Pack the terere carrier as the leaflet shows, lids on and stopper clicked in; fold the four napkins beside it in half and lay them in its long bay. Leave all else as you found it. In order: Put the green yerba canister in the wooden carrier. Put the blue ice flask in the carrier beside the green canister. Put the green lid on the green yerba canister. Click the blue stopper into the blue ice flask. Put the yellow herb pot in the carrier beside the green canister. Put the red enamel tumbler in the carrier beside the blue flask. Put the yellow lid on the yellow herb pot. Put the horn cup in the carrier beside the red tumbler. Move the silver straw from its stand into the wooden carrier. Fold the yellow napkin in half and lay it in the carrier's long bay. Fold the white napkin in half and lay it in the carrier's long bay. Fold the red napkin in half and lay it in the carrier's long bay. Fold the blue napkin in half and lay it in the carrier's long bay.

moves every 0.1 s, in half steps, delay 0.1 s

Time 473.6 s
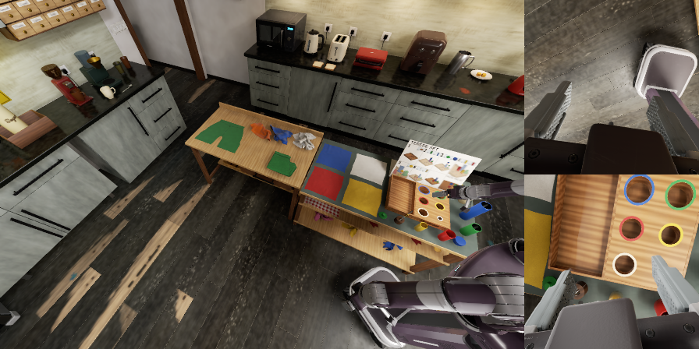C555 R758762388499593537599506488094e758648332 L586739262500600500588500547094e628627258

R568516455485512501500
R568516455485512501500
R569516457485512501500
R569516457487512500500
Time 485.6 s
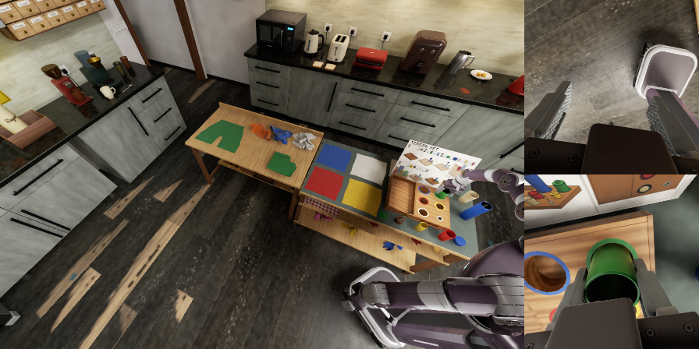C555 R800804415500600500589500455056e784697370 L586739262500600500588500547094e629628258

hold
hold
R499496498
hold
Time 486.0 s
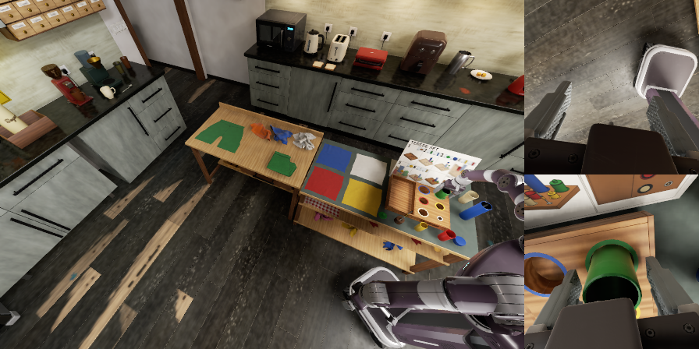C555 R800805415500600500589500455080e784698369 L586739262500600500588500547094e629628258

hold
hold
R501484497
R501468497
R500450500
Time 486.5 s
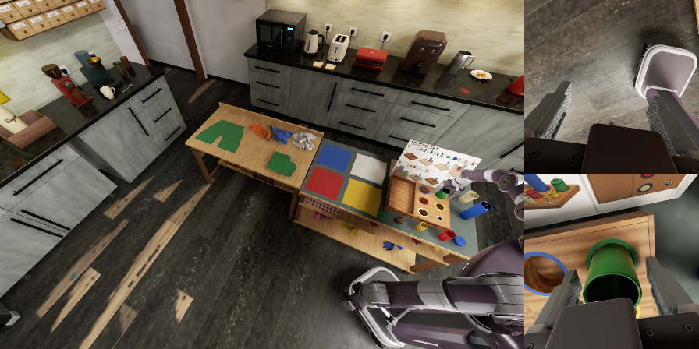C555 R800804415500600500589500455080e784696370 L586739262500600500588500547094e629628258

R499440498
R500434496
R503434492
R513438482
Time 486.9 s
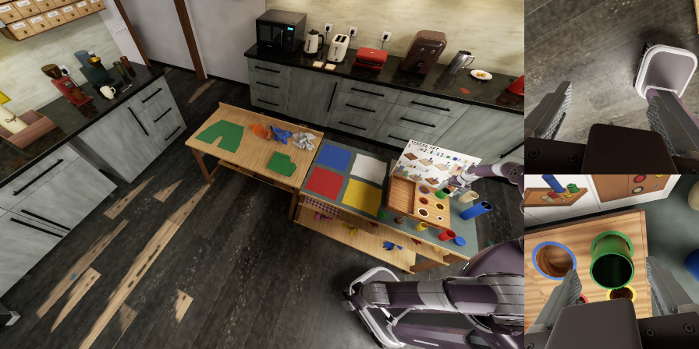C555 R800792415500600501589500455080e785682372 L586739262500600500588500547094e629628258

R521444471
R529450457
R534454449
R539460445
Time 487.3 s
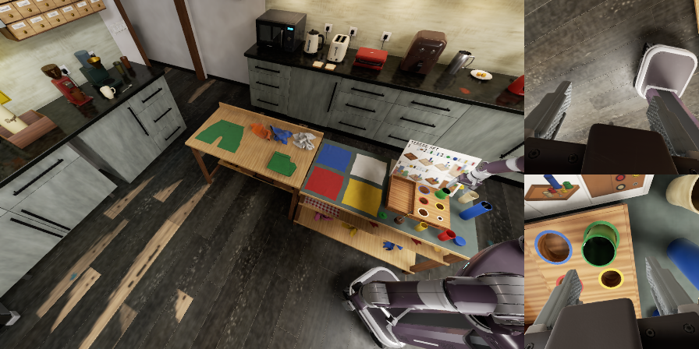C555 R803782411500600501589500455080e788668371 L586739262500600500588500547094e629628258

R543466445
R547478444
R551488442
R553496442
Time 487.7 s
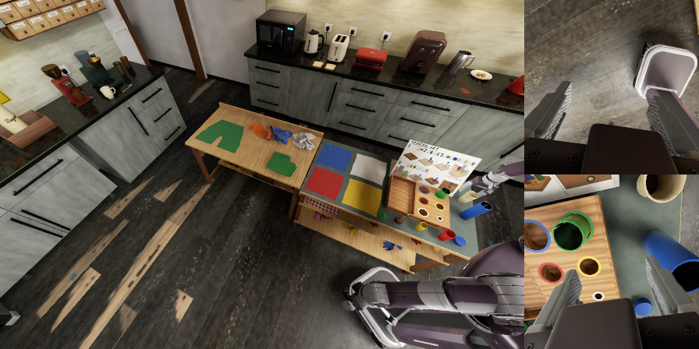C555 R813774399500600501589500455080e795657366 L586739262500600500588500547094e629628258

R553498442
R552500444
R547502448
R536514459
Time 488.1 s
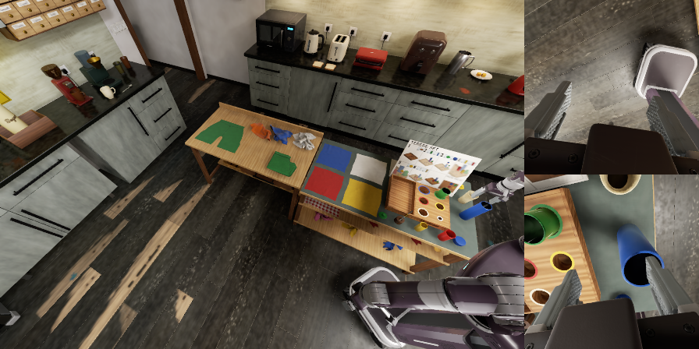C555 R824774387500600501589501455080e804655360 L586739262500600500588500547094e629628258

R524526472
R510536486
R503542497
R499546498
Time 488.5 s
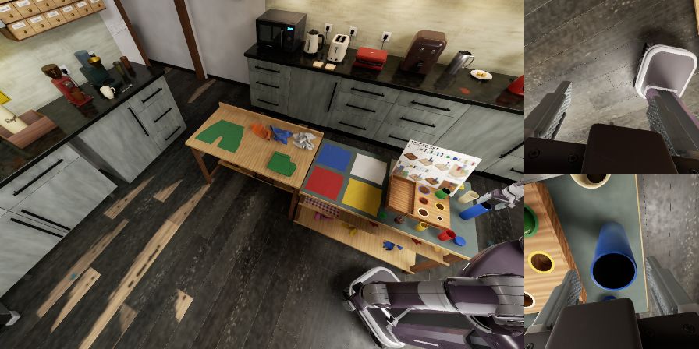C555 R829779381499600500589501455080e809659357 L586739262500600500588500547094e629628258

R499544498
R499536498
R500526500
R499512498
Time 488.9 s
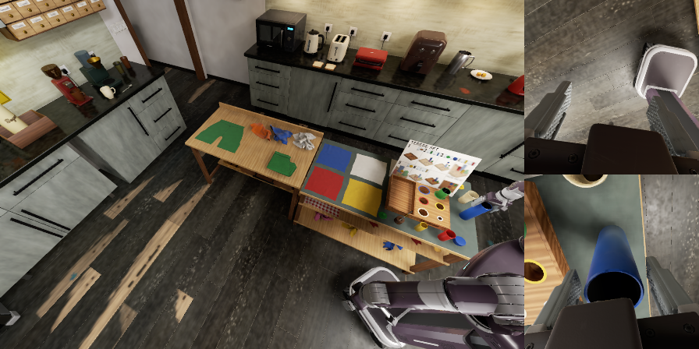C555 R829788381500600500589500455080e810668358 L586739262500600500588500547094e629628258

hold
R499498498
hold
R499498498500500500492
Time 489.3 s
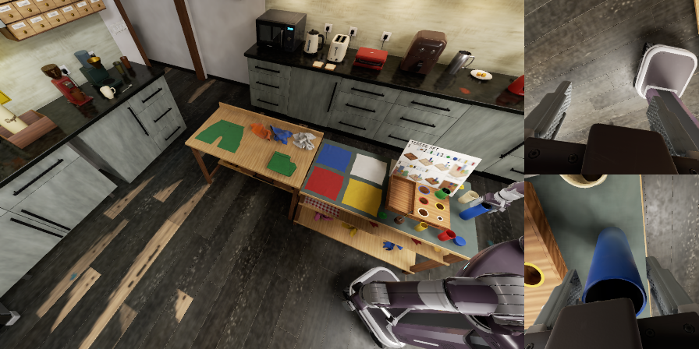C555 R829790381500600500589500455080e810670358 L586739262500600500588500547094e629628258

hold
R499498498500500500492
hold
R500498500500500500492
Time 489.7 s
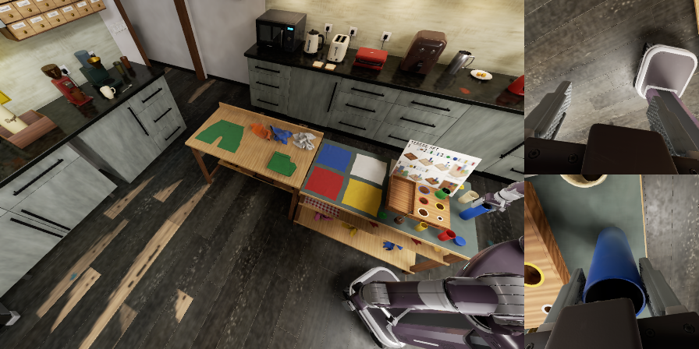C555 R829790381500600500589500455065e810670358 L586739262500600500588500547094e629628258

hold
R499498498500500500492
R499498498
hold
hold
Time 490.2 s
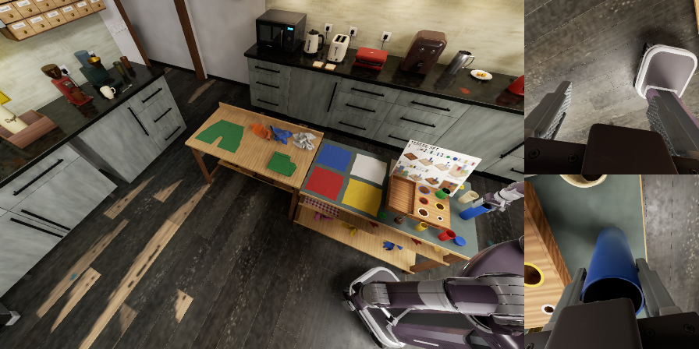C555 R829790381500600499589500455057e810670358 L586739262500600500588500547094e629628258

R500486500
R500474500
R499458498
R497448499
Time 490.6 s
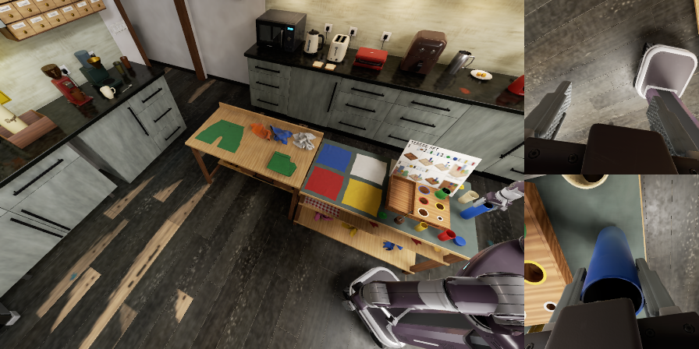C555 R829787381500600500589500455057e810667358 L586739262500600500588500547094e629628258

R490446502
R481452505
R463460510
R451468516
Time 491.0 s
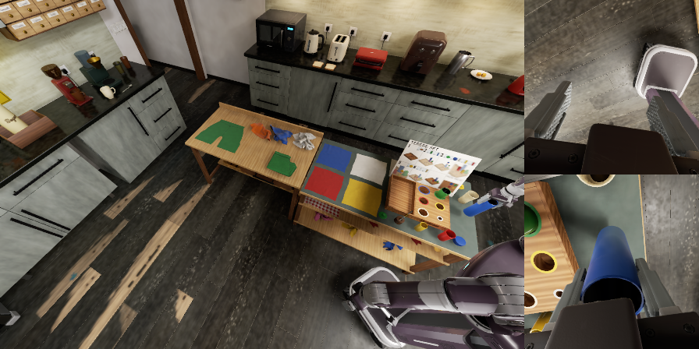C555 R826777382500600500589500455057e807658358 L586739262500600500588500547094e629628258

R443472519
R441474518
R441478520
R440484523
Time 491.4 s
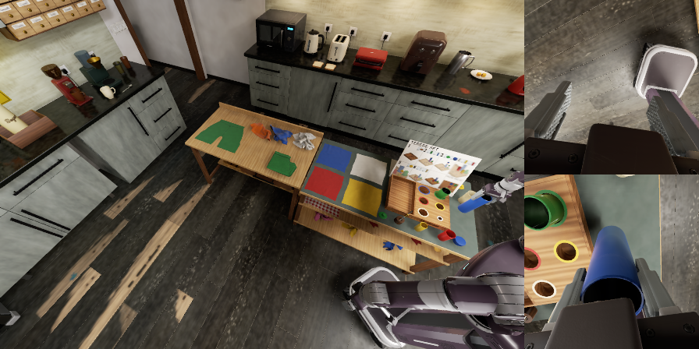C555 R814771386500600500589500455057e800651361 L586739262500600499588500547094e629628258

R440490523
R442494526
R440498527
R440498527
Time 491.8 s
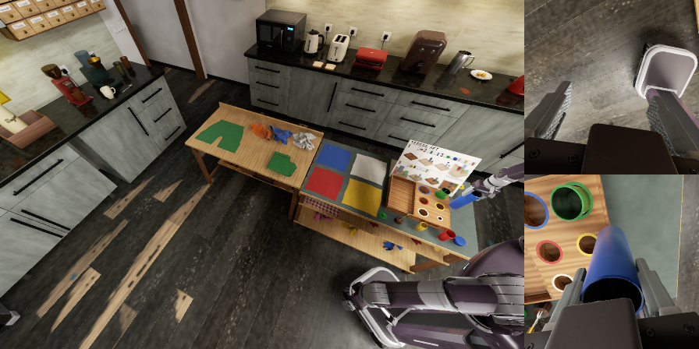C555 R802770392500600499589500455057e791649365 L586739262500600500588500547094e629628258

R442496526
R442496526
R442498528
R447498529
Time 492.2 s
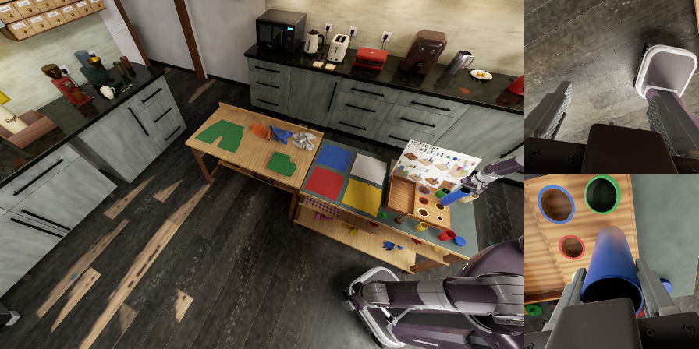C555 R789770398500600499589499455057e781649369 L586739262500600500588500547094e629628258

R460498534
R473500542
R484502549
R489504551
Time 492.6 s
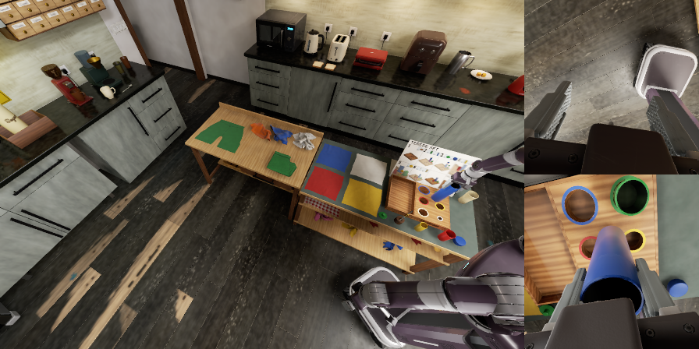C555 R781771407500600499589499455057e774652372 L586739262500600500588500547094e629628258

R492504552
R492504552
R492504552
R493504550
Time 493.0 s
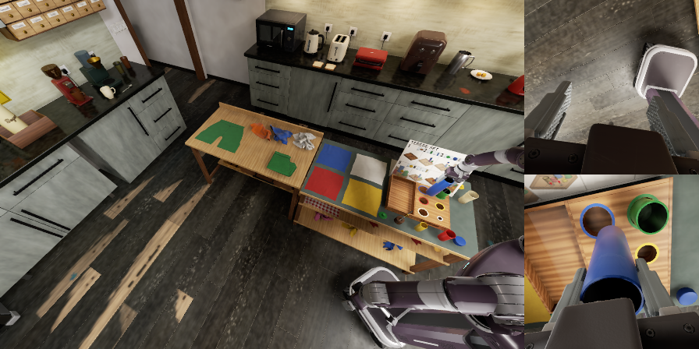C555 R779772418500600499589499455057e772660375 L586739262500600500588500547094e629628258

R494502541
R496500529
R499498513
hold
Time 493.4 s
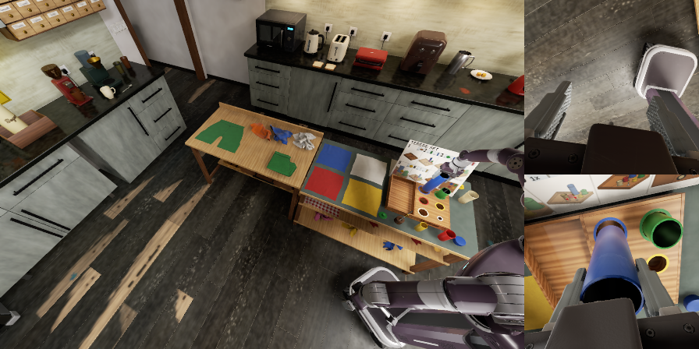C555 R778773426500600499589500455057e770668376 L586739262500600500588500547094e629628258

hold
hold
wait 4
R501500497
R501506497
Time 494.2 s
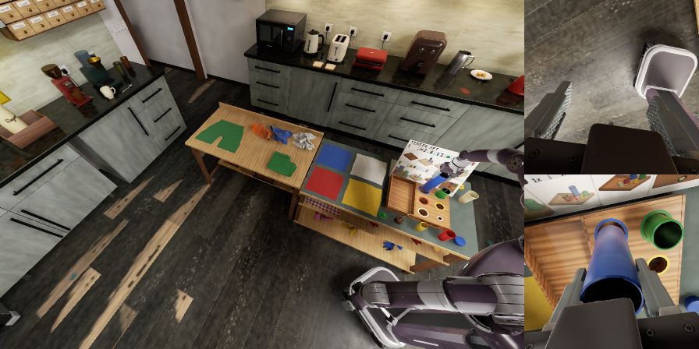C555 R778773426500600500589500455057e770668376 L586739262500600500588500547094e629628258

R499512496
R499516496
R501518497
R502520499
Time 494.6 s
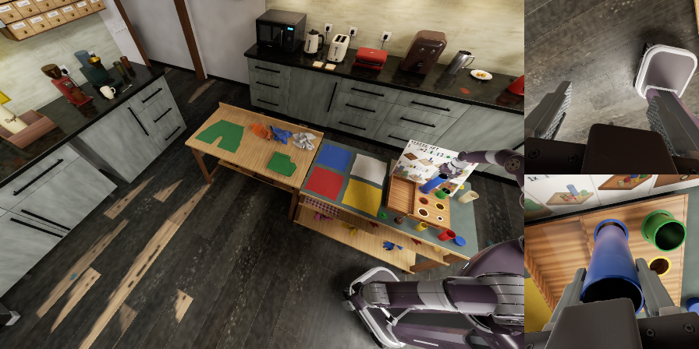C555 R778776426500600499589500455057e770671376 L586739262500600500588500547094e629628258

R501520497
R499518498
R499518498
R499518498
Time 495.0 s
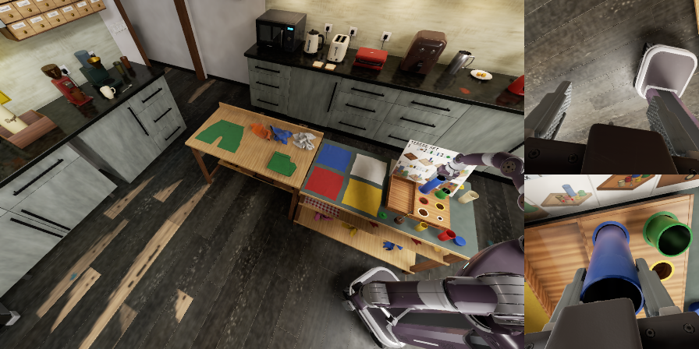C555 R778781426500600499589500455057e770676376 L586739262500600500588500547094e629628258

R501518497
R501518497
R502514499
R499510498
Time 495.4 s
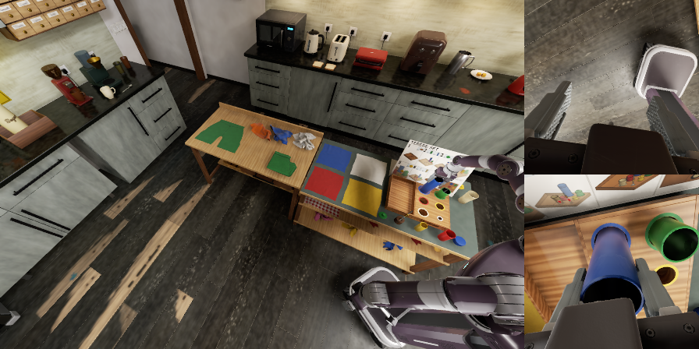C555 R778785426500600499589500455057e770680376 L586739262500600500588500547094e629628258

hold
hold
hold
R501498497501500502525
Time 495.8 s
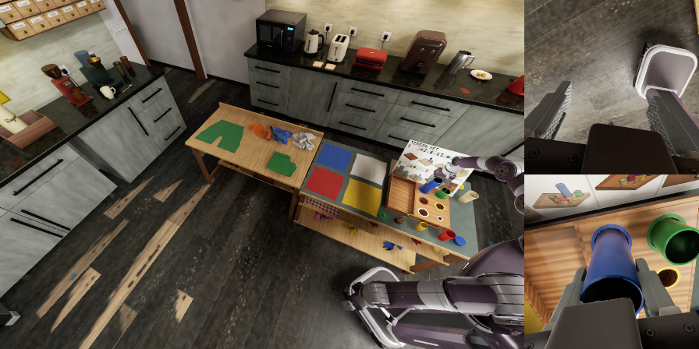C555 R778787426500600500589500455057e770682376 L586739262500600500588500547094e629628258

hold
hold
hold
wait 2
R499486498
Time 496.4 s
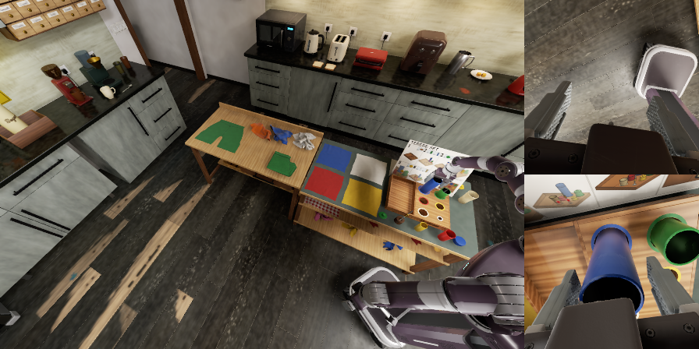C555 R778787426499600500589500455082e771682376 L586739262500600500588500547094e629628258

R501470497
R501450497
R499440496500500500492
R490442495
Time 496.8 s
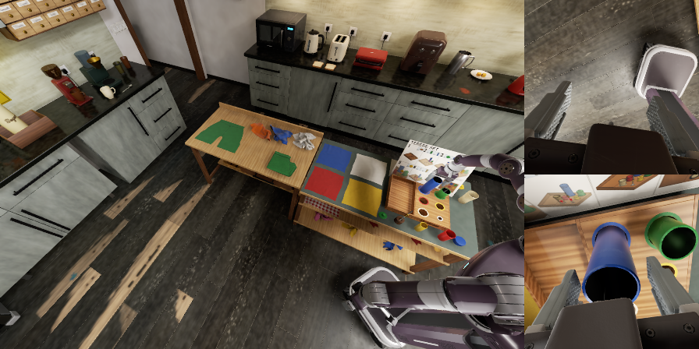C555 R778782426499600500589501455082e771676376 L586739262500600500588500547094e629628258

R478452491499500498492
R455468487
R436484484500500500492
R426494479
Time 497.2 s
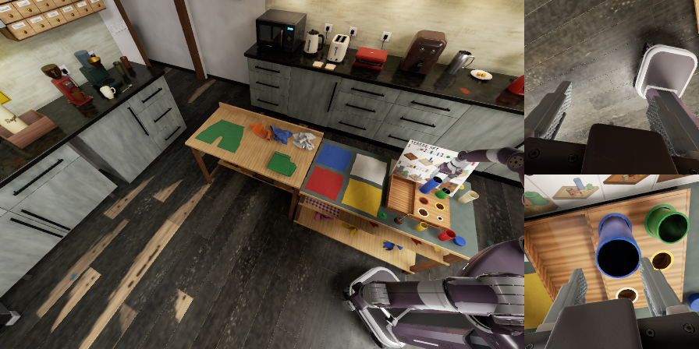C555 R773772425500600500589500455066e767665376 L586739262500600500588500547094e629628258

R424494480498500501492
R421494478
R421496478
R421496478501500502500
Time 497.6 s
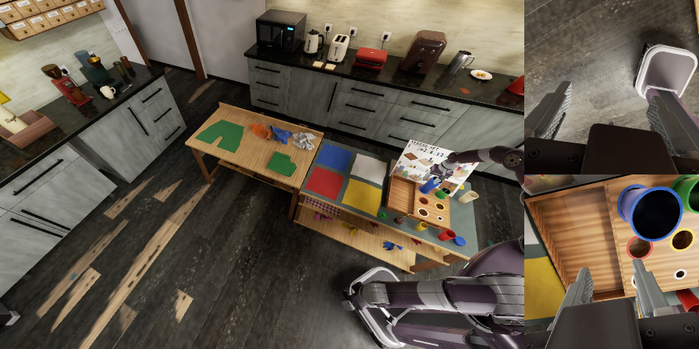C555 R757771421501600500589499455050e757660376 L586739262500600500588500547094e629628258

R423496478
R424496480
R424496480
R423496478
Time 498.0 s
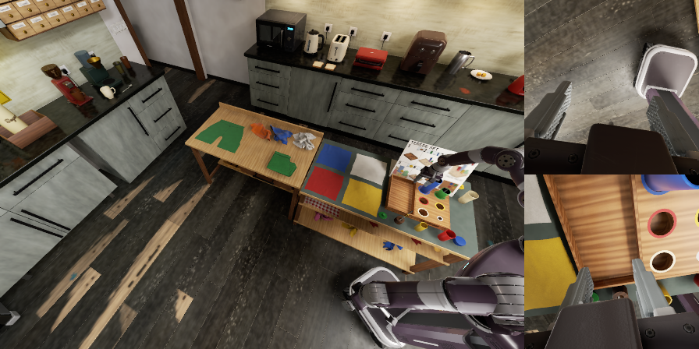C555 R740771417500600500589500455050e746658374 L586739262500600500588500547094e629628258

R424498475
R430502467
R435504458
R439508451
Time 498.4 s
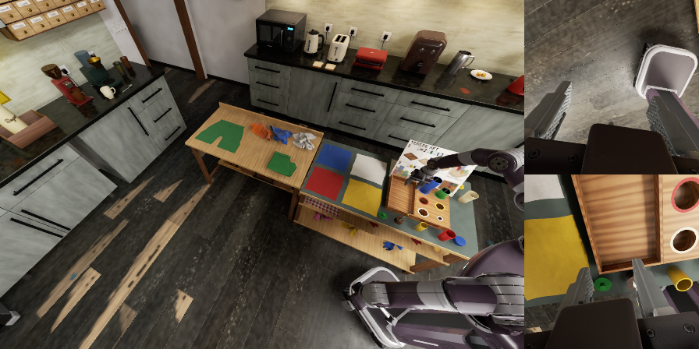C555 R724771412501600500589500455050e736657372 L586739262500600500588500547094e629628258

R442510447
R443510445
R445512444
R445510444
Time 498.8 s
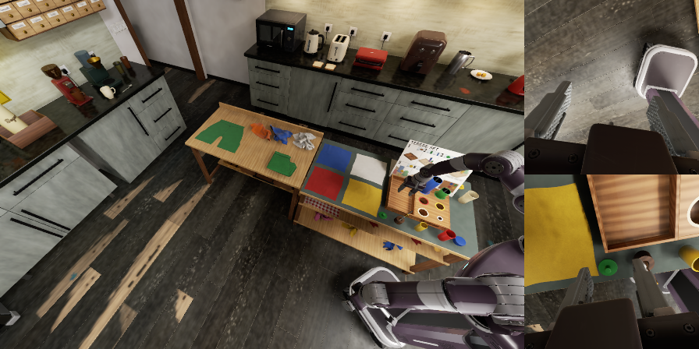C555 R711773401501600500589500455050e726655368 L586739262500600500588500547094e629628258

R445512446
R449516449
R455524455
R471538468
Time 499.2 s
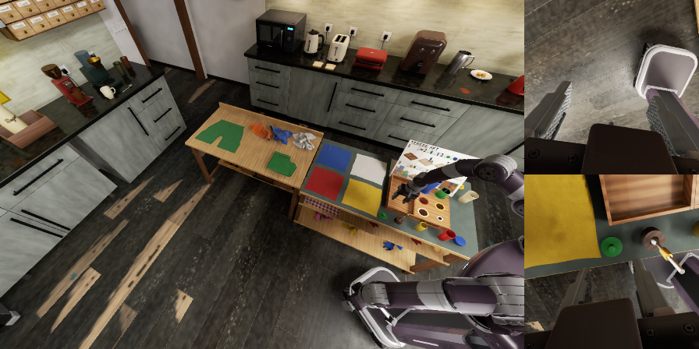C555 R699776390501600501589500455050e716656362 L586739262500600500588500547094e629628258

R487552482
R498562488
R501566491
R502566493
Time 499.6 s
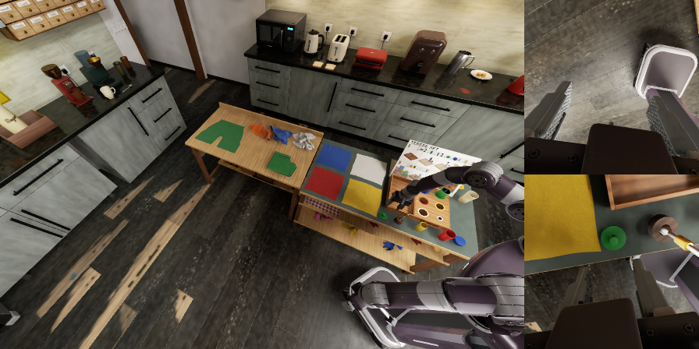C555 R694786385501600500589500455050e711665361 L586739262500600500588500547094e629628258

R502564493
R502552493
R502538495
R502518499
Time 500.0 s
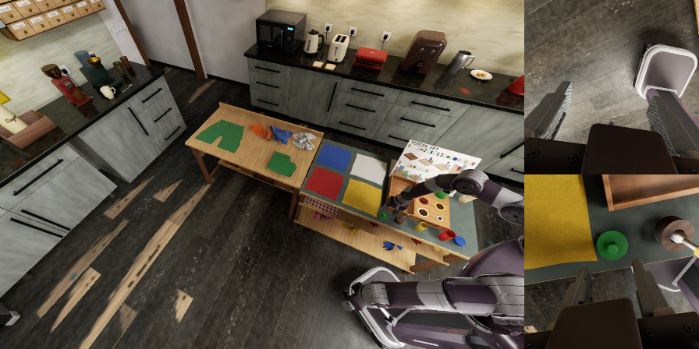C555 R694800383501600500589499455050e710678361 L586739262500600500588500547094e629628258

R502506499
hold
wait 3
R504498500
hold
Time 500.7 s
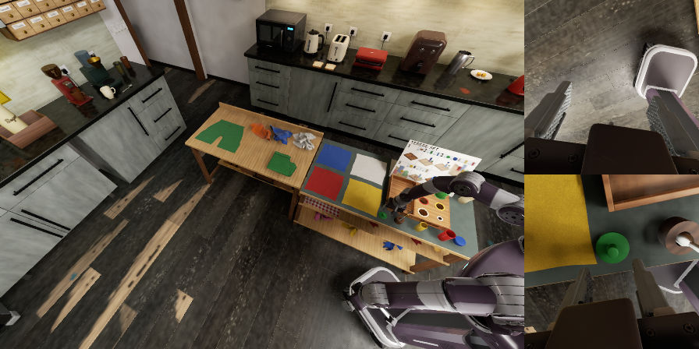C555 R694803383500600500589500455050e710681361 L586739262500600500588500547094e629628258

R503498501
hold
hold
hold
R504506499500500500492
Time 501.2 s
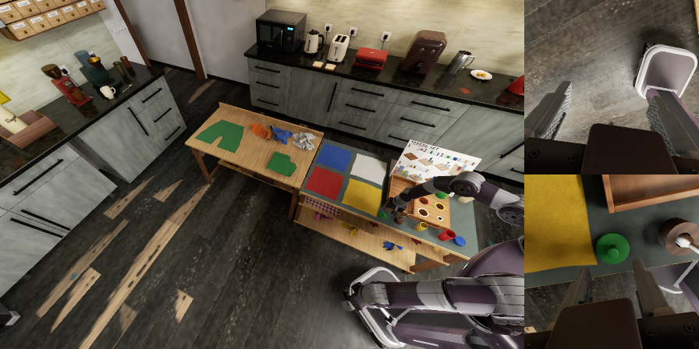C555 R694803383500600500589500455050e711681361 L586739262500600500588500547094e629628258

R504514500
R504524500
R504530500
R504532500
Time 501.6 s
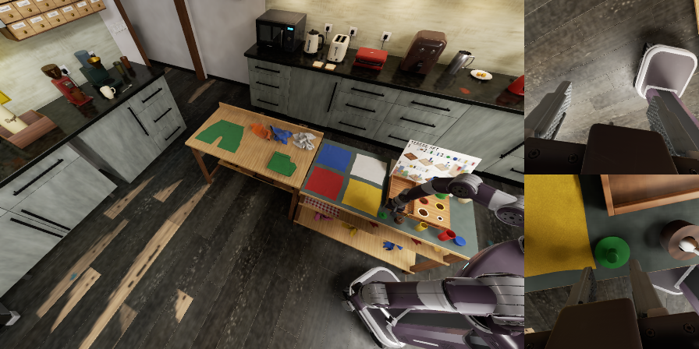C555 R695807384500600500589500455042e711684361 L586739262500600500588500547094e629628258

R504532500
R504534500
R504532500501500502497
R502526499501500502497
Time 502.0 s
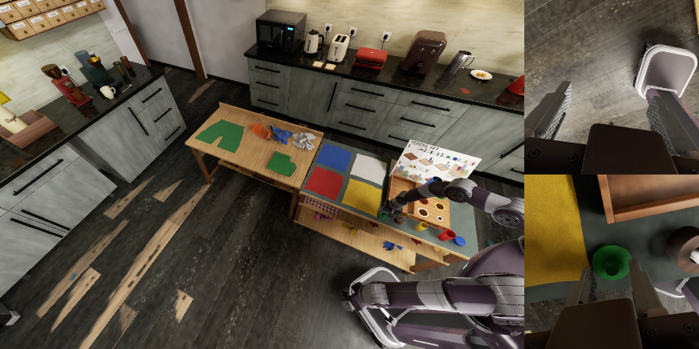C555 R695814384500600500589500455042e712692360 L586739262500600500588500547094e629628258

R502518499
R502508499
hold
hold
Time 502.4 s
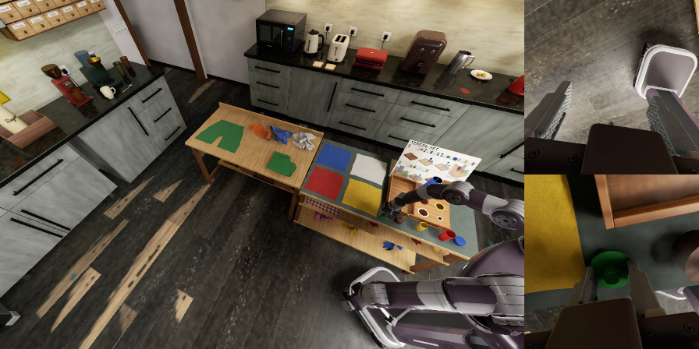C555 R695817384500600500589500455039e713697360 L586739262500600500588500547094e629628258

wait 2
R503500501500500500461
hold
R502498499
hold
